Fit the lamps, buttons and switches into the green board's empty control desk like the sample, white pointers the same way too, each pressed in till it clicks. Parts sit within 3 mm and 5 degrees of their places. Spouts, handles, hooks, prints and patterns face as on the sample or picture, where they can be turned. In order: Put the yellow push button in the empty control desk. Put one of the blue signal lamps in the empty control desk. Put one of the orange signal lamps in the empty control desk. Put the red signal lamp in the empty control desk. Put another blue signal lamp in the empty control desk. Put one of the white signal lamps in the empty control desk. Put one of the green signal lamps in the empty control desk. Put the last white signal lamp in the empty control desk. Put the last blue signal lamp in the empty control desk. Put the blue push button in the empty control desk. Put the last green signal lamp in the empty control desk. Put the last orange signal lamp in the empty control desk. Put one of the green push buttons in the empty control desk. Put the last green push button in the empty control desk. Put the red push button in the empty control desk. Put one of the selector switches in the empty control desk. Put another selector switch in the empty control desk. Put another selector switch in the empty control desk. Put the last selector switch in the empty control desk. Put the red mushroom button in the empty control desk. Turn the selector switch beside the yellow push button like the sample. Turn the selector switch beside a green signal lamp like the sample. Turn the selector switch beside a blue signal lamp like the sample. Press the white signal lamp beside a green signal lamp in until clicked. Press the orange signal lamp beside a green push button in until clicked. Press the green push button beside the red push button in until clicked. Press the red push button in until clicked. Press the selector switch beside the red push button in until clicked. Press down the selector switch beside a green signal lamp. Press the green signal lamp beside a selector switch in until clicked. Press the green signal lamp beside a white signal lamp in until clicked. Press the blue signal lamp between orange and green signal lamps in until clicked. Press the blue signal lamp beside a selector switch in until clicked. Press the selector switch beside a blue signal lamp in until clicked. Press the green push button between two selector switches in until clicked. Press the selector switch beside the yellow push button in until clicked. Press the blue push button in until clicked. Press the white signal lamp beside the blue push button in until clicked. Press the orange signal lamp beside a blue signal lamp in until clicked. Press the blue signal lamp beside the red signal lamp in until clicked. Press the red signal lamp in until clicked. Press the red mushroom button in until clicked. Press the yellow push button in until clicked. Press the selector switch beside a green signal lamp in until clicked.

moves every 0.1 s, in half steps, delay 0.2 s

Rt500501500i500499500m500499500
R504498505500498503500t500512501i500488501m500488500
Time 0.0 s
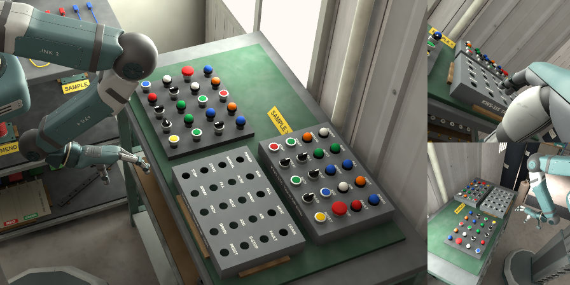C546 R448788502547588505588453501096t515488623i521606624m504606625e460692499

R509496514498494504500t500511501i500487501
R519490529499488508500t500514501i500487501m500488500
R528486547497482515500t500512500i500488500m500488500
R536484559497480518500t500513500i500489500m500488500
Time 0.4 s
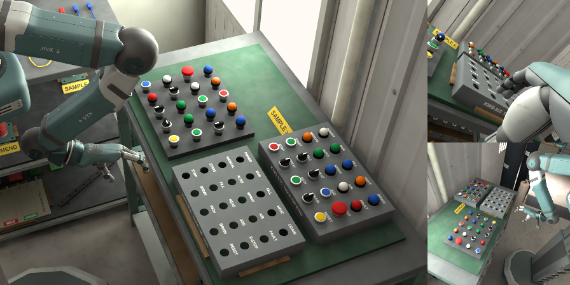C546 R449788504545589506589455504082t515498624i521594625m504596625e460690500

R539482563495478519500t500512500i500490500m500488500
R541480565494478521500t500501500i500499500m500497500
R540480568494480521500t500504500i500498500m500499500
R540480568494482521500i500495500m500495500
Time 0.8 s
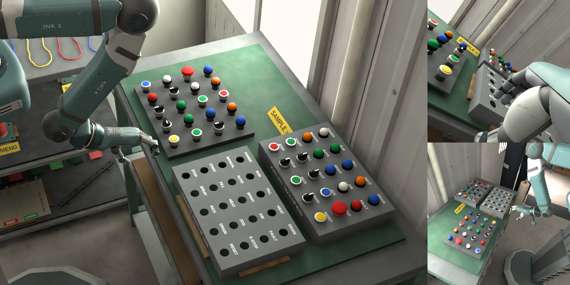C546 R455785515534594509592465517057t515511624i521582626m504584625e461672512

R540482568492482519500i500495500m500495500
R540482568492484519500t500504500i500496500m500495500
R540486568491484520500t500504500i500498500m500499500
R539490566490486519500t500508499i500495499m500498499
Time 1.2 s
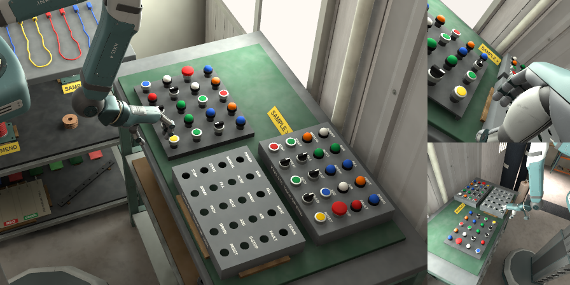C546 R465781531517598507593482533048t515514624i521577626m504578625e455652522

R536496566491486518500t500501500i500498500m500499500
R529504554493490514500i500501500
R518512534495494509500
R508512516
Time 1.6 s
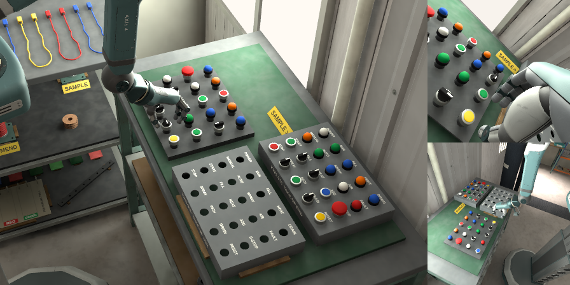C546 R472779544503600501590497543041t515519624i521574625m504576625e449640528

hold
R500502500500500500500
hold
hold
R499506498
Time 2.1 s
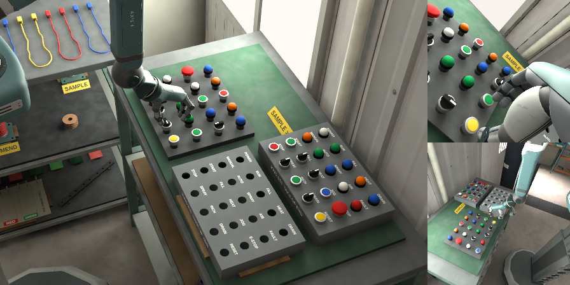C546 R474781547500600500589500545044t515518624i521576626m504576625e448640530

R500518497
R500540497
R502562499
R500566497
R502556499
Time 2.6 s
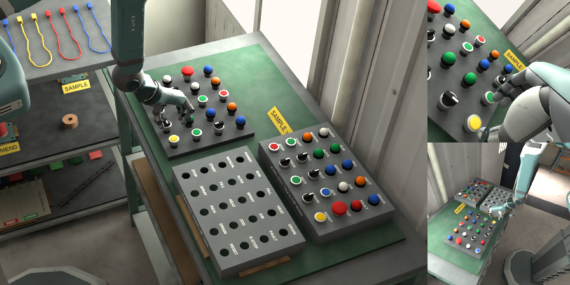C546 R474785547500600500589500545044t515518624i521576626m504576625e449645530

R499540498
R499526498
R500514500
R500506500
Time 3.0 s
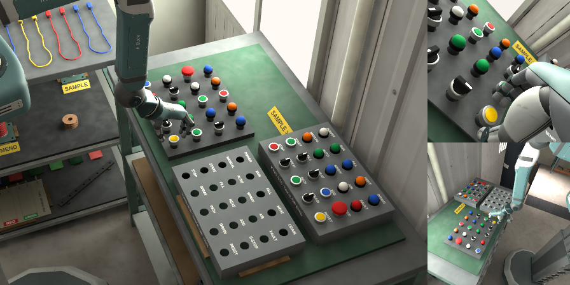C546 R474797547500600500589500545044t515518624i521576626m504576625e452657532

hold
hold
Rt500505500i500495500m500495500
hold
Rt500505500i500495500m500495500
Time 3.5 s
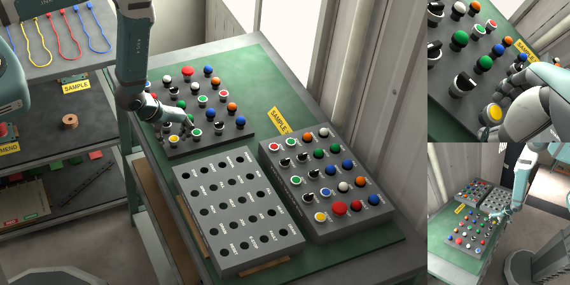C546 R474799547500600500589500545044t515518624i521576626m504576625e453659532

Rt500504500i500494500m500495500
Rt500504500i500495500m500495500
Rt500504500i500494500m500495500
Rt500504500i500494500m500495500
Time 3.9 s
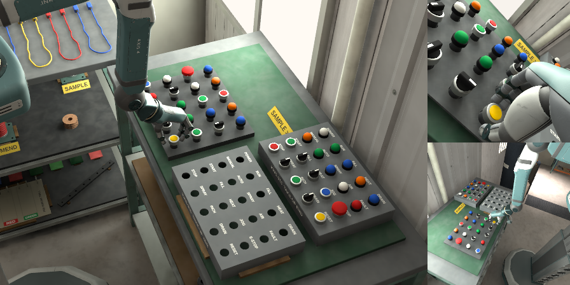C546 R474799547500600500589500545033t515523624i521570626m504571625e453659532

Rt500505500i500499500m500495500
Rt500501500i500498500m500499500
Rt500504499i500496499m500499499
Rt500508498i500493498m500497498
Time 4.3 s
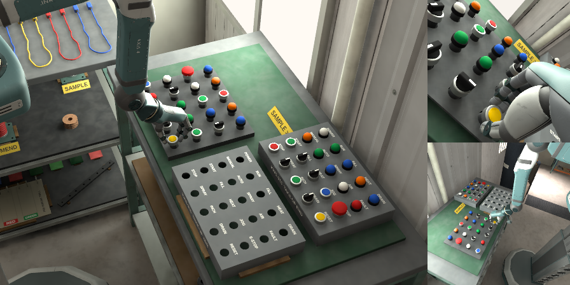C546 R474799547500600500589500545025t515526625i521565626m504566626e453659532

Rt500507498
R500498500t500508498i499493498m500496499
R500484500
R500464497500502500500t501509498
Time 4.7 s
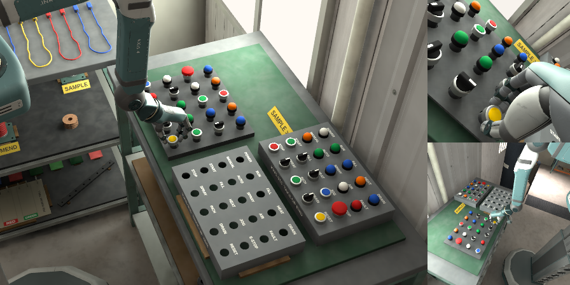C546 R474799547500600500589500545023t515527624i521564625m504565625e453659532

R505438488500504500500
R511422473500508500500
R523434442500516500500t501510498
R534460415500524500500t501511498
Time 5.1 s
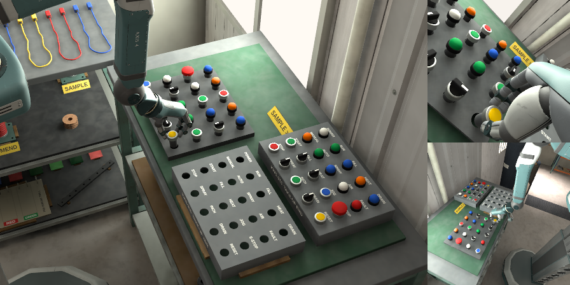C546 R475792546500600500590500544023t515527624i521564625m504565625e452651530

R539482400500528500500t501512497i500492498m500496499
R543494395500528500500t501511497
R541500393498528501500
R540500392500528500500
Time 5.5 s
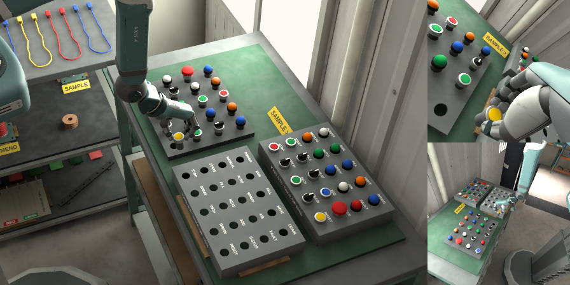C546 R481782530500600500596500529022t515527624i521564625m504565625e453642518

R542500390500528500500
R542500390500528500500
R540500392500526500500
R540500392499524498500
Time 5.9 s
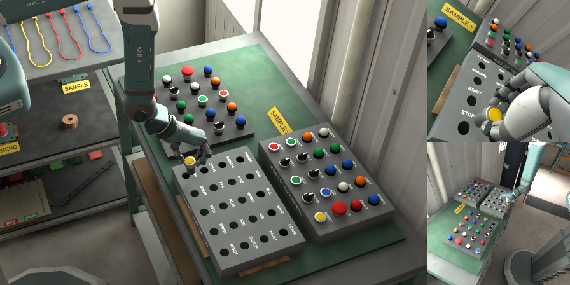C546 R489782508500600500600500508022t515527624i521564625m504565626e456642502

R539500390499524498500
R539500390500524500500
R540498392500522500500
R540500392500520500500
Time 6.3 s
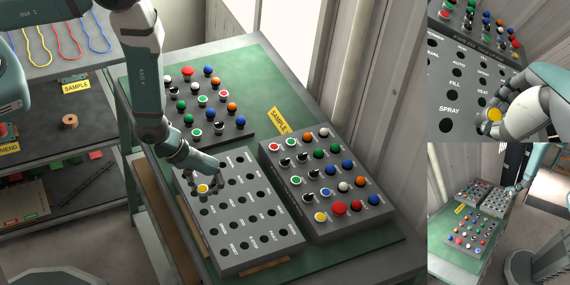C546 R498782486500600500599500489022t515527624i521564625m504565626e457643486

R537504394499520498500
R535510404499516498500
R523518434500510500500
R512522464500506500500
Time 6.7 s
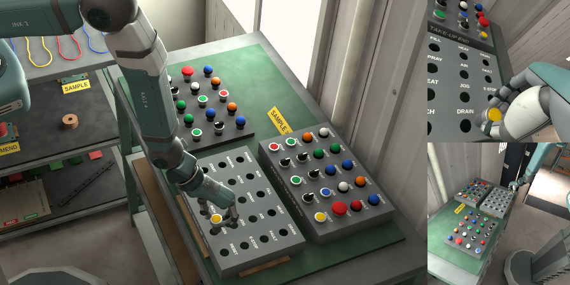C546 R505782467500600501597500475022t515527624i521564625m504565626e455645474

R503514485
hold
R499500498
hold
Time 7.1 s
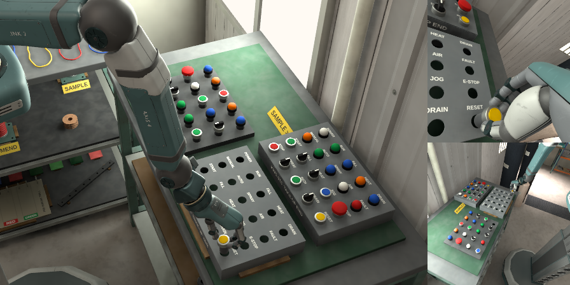C546 R510786455500600500595500468022t515527624i521564625m504565626e455650468

hold
R501502502
R503506503
R501512502
R501520502
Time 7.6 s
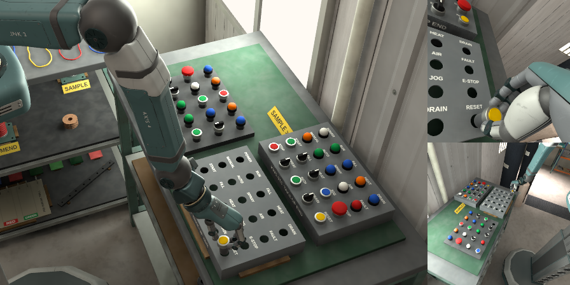C546 R510787454500600500595500468022t515527624i521564625m504565626e455650468

R501528502
R503534500
R503532500
R503524500
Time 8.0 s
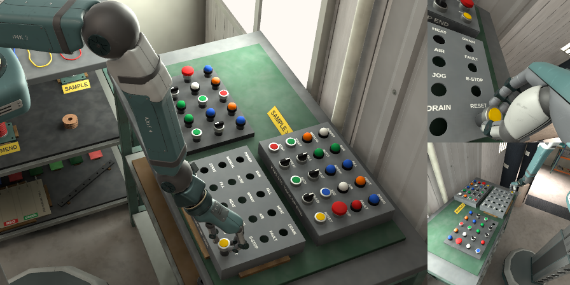C546 R510791455500600500595500468022t515527624i521564625m504565626e456654468

R500512500
hold
hold
Rt501508499i500495499m500497499
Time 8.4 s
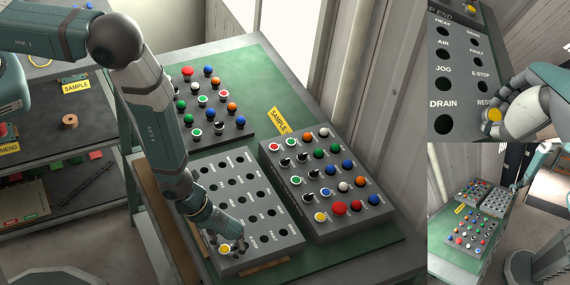C546 R511796455500600500595500468022t515527624i521564625m504565626e457659468

R500498500t500502500i500498500m500499500
R500494500t500499500i500501500m500501500
R500490500t500497500i500503500m500504500
R498472501t500495500i500507500m500507500
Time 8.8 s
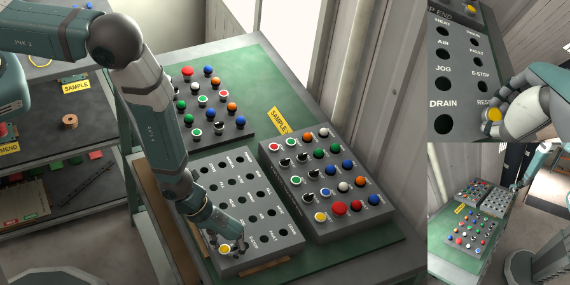C546 R511796455500600500595500468023t515527625i521564626m504565626e457659468

R499450506500498500500t500491499i500510499m500509499
R498430523500494500500t500495500i500507500m500506500
R497424547500490500500
R493450576500484500500
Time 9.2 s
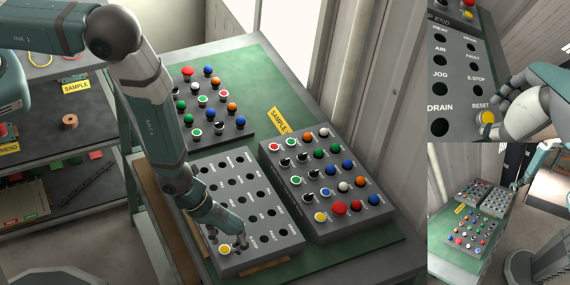C546 R511792455500600500595500468031t515523625i521569626m504570626e456653469

R490482601500480500500
R491498611501478502500
R492500616501476502500
R489500615500476500500
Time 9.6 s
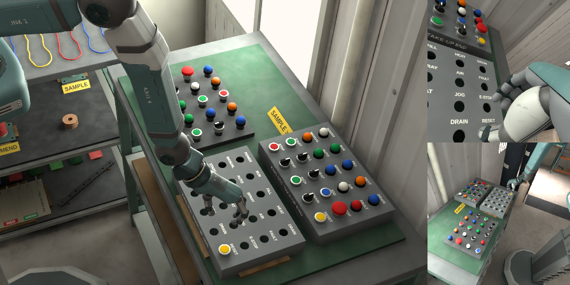C546 R509779470500600500598500479041t515519625i521574626m504575626e455643477

R489500615500476500500
R490500617500476500500
R490500617500476500500
R489500615500476500500
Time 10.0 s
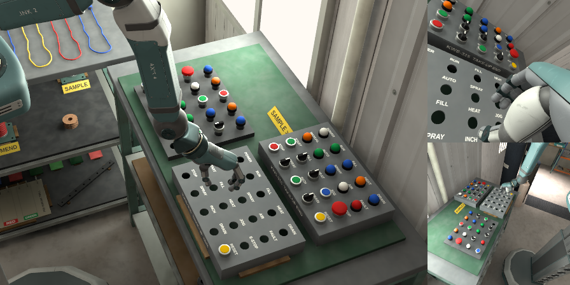C546 R507779493500600500600500497040t515519625i521574626m504575626e457641491

R489500615500476500500
R487500617500476500500
R487500617500476500500
R490500617500476500500
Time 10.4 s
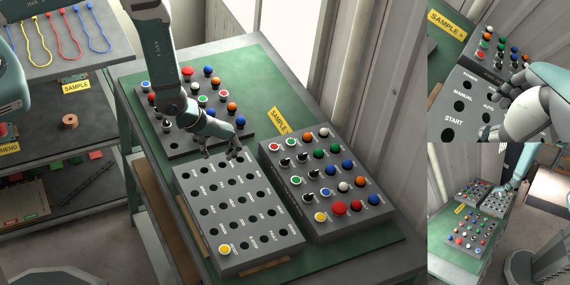C546 R505779517500600500599500515040t515519625i521574626m504575626e456641506

R489500615500478500500
R489500615502478499500
R487500617502478499500
R487500617500478500500
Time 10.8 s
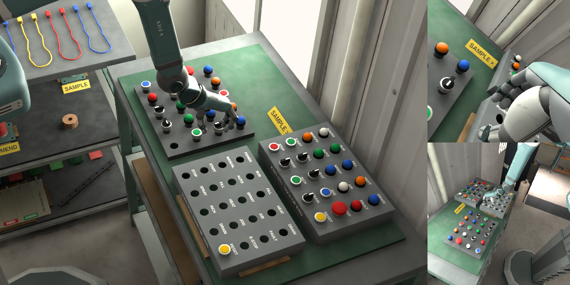C546 R503779538500600499595500531040t515519625i521574626m504575626e453642520

R488504611500480500500
R490532594500484500500
R492562572500488500500
R495580541
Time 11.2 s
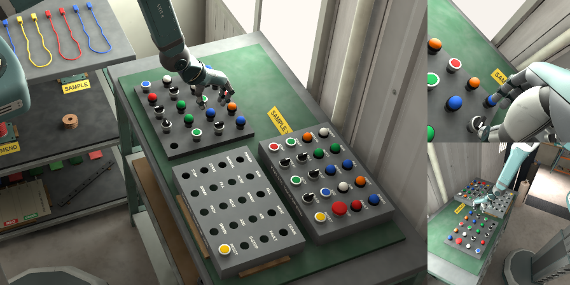C546 R501780562500600500589500546040t515519625i521574626m504575626e449645532

R496582517502498499500
R498562504
R498536501
R500514500
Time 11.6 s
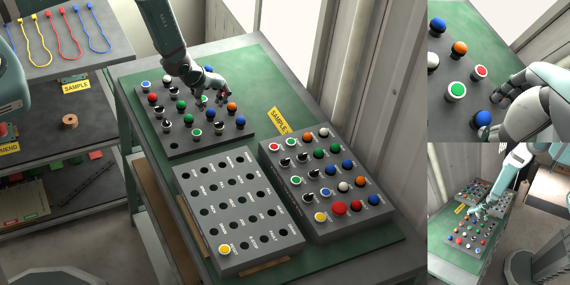C546 R500795575500600500585500553040t515519625i521574626m504575626e449661539

hold
hold
Rt500507500i500494500m501494500
hold
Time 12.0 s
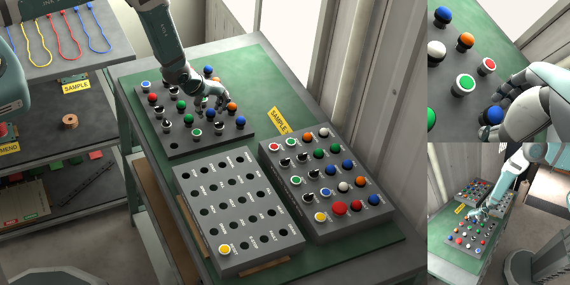C546 R500800575500600500585500552040t515519625i521574626m504575626e449665539

Ri500493500m500494500
Rt500505500i500493500m500494500
Rt500505500i500493500m500494500
Rt500505500i500493500m500494500
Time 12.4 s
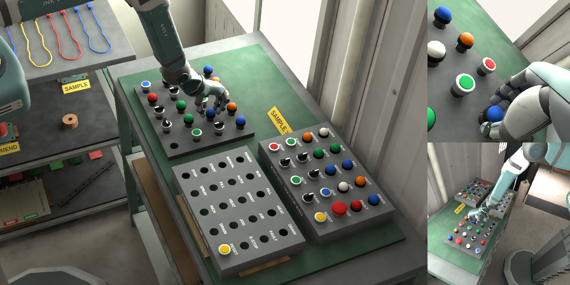C546 R500800575500600500585500552029t515525625i521569626m504569626e449665539

Rt500502499i499497499m500499499
Rt500507498i499496498m500498498
Rt501511497i499494497m500498498
Rt501513497i500493498m500497499
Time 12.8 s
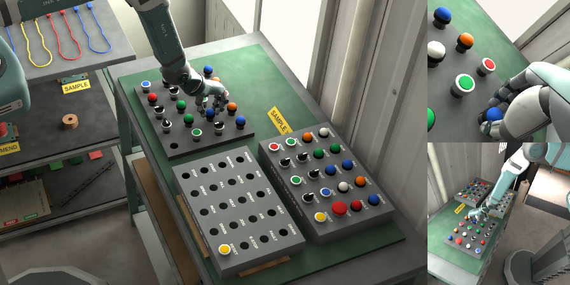C546 R500799575500600500585500552023t515526625i522563626m504565626e449665539

R500498500t501512497
R500486500t501508498i500495499
R502470499
R502444493
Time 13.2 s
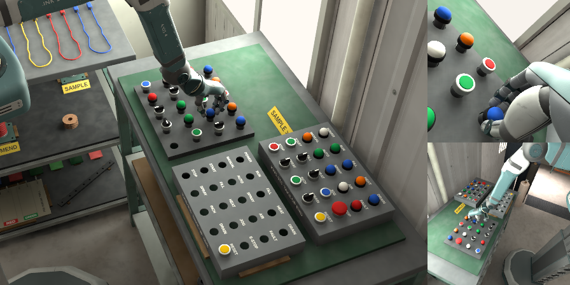C546 R500799575500600500585500552022t515528624i522564626m504565625e449665539

R507422484500504500500
R520424458500510500500
R531442430498514501500t500509498i499494498
R538468414498518501500t500508498
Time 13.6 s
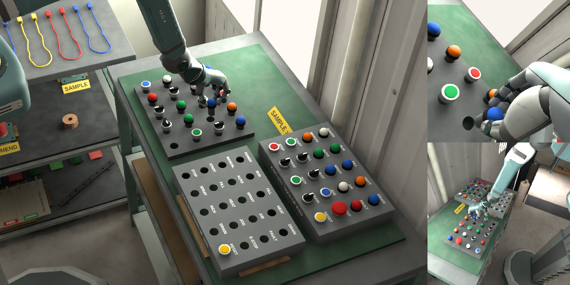C546 R501789573501600500586499552022t515528624i522564626m504565625e449655537

R543488405500520500500
R545498401500522500500i500495499
R547500399500522500500
R545500398500522500500
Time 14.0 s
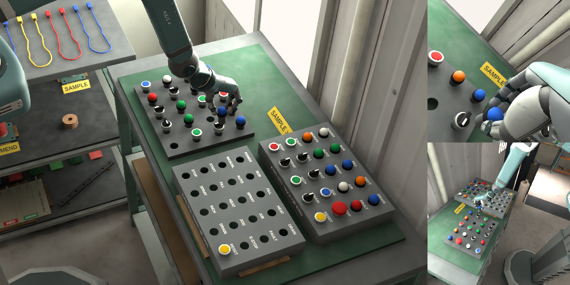C546 R509780554500600500592500539022t515527624i521563625m504565625e452647527

R545500398498520501500
R545500398498520501500
R545500398500520500500
R544500399499520498500
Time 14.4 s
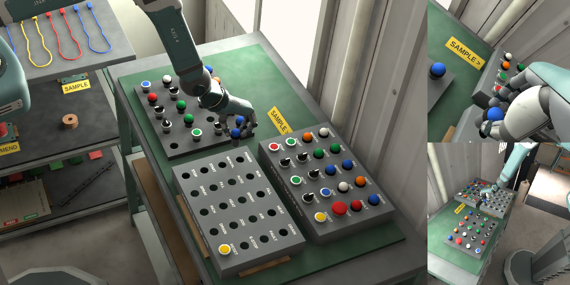C546 R518780533500600500597500524022t515527624i521563626m504565625e456647515

R542500397499520498500
R545500398500520500500
R544500399500520500500
R544498399499518498500
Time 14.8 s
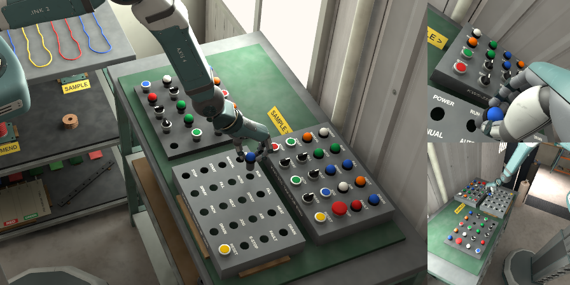C546 R527781512500600500600500509022t515527624i521563626m504565625e459649503

R542500397499518498500
R542500397500518500500
R544502399500516500500
R542510403499514498500
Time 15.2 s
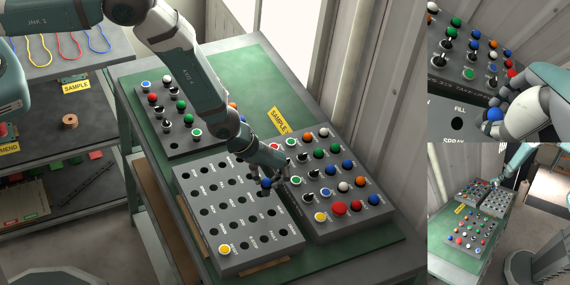C546 R537781491500600500600500495022t515527624i521563626m504565625e460653492

R537518413499514498500
R524526441500510500500t501510498i499494498
R511530470t501511498i499493498
R502520490t501510498i499494498
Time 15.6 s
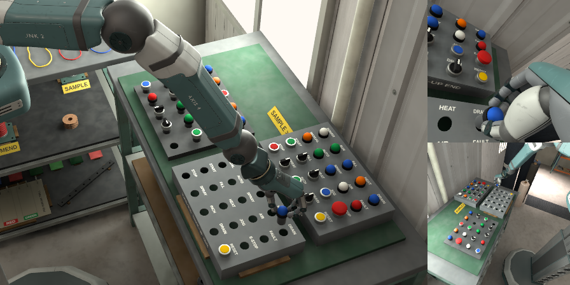C546 R545783472500600500599500484022t515527624i521563626m504565625e461661482

R500506497t501508498i500495499
hold
hold
R500502503
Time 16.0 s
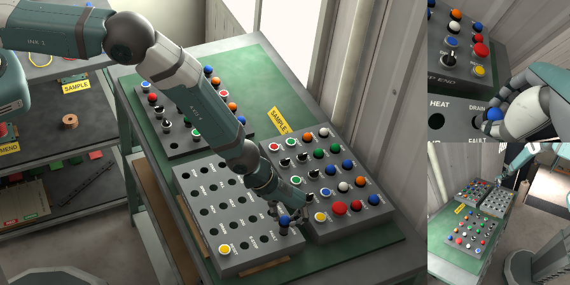C546 R546787470500600500599500483022t515528624i521563626m504565625e461667480

R501504504
R500510503
R500518500
R500528500
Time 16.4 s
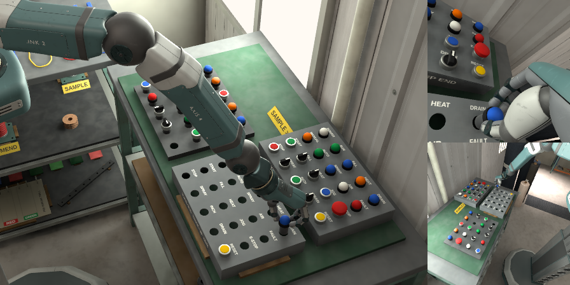C546 R546787470500600500599500484022t515527624i521563626m504565625e461667480

R501534502
R501532502
R502526499
hold
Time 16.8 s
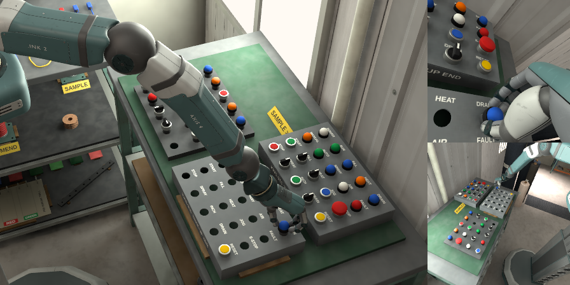C546 R546794471500600500599500484022t515527624i521563626m504565625e461673481

R500504500
hold
hold
R500498500t500506499i500496499m500498500
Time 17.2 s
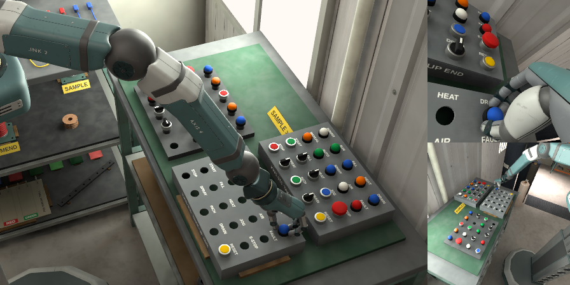C546 R546796470500600500599500484022t515527624i521563626m504565625e461676481

R500496500t500502500i500499500m500499500
R500496500t500499500i500501500m500501500
R500490500t500497500i500503500m500503500
R498472501t500495500i500505500m500505500
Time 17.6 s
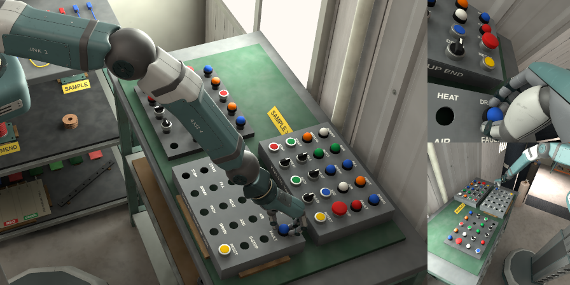C546 R546796470500600500599500484023t515527625i522564626m504565626e461676481

R496450508500498500500t500491499i500511499m500509499
R490436535500494500500t500495500i500509500m500507500
R483434564500490500500i499505500m500504500
R476456587500486500500
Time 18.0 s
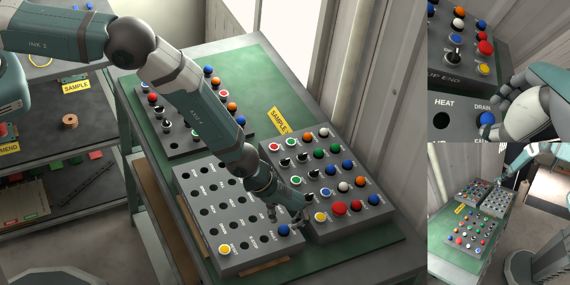C546 R546788472500600500599500485036t515520624i522571626m504572625e461670481

R473482603500482500500
R468498609501482502500
R470500611501482502500
R470500611500480500500
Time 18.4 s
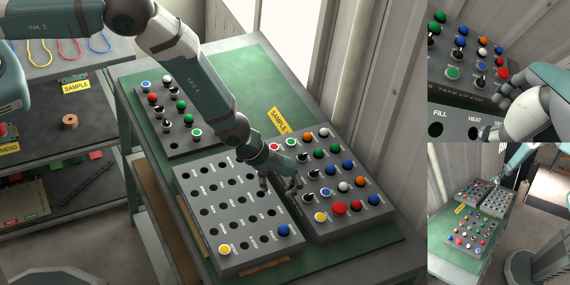C546 R541781491501600500600499496040t515519625i521574626m504574626e461657489

R471498612500480500500
R469500614500480500500
R468502612501480502500
R470500611500480500500
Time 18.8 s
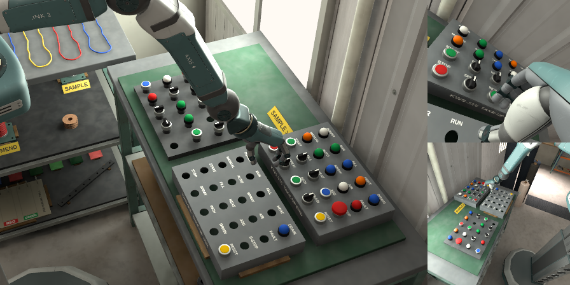C546 R534780514501600500600499510040t515519625i521574626m504574626e460653501

R468500612500480500500
R469500614500480500500
R469500614500480500500
R468500612500480500500
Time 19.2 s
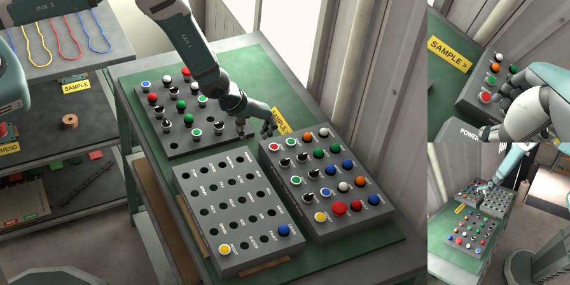C546 R529781534500600500597500523040t515519625i521574626m504574626e458652513

R468500612500480500500
R468500612500480500500
R468506609500480500500
R471528599500482500500
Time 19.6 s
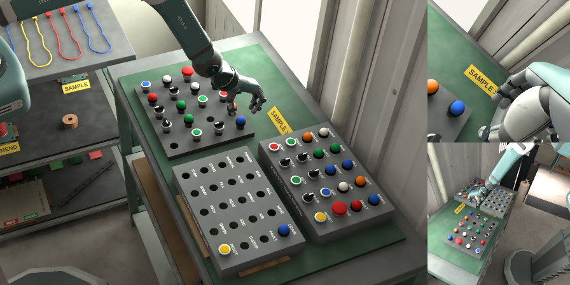C546 R522781560500600500592500539040t515519625i521574626m504574626e454653525

R475552586500486500500
R482572557501492502500
R490578529500496500500
R496562511502498499500
